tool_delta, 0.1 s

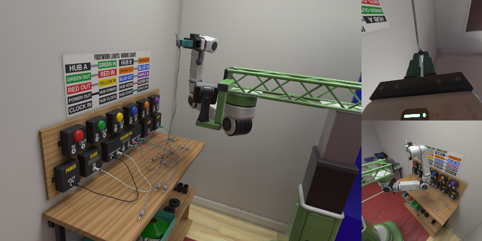R 2 28 1145, -67 0 -74, 74 0 -67, 13. Base. Camera 753, 3 33 94, 100 -9 0

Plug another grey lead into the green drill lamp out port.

R499500495500500500487 B500500500
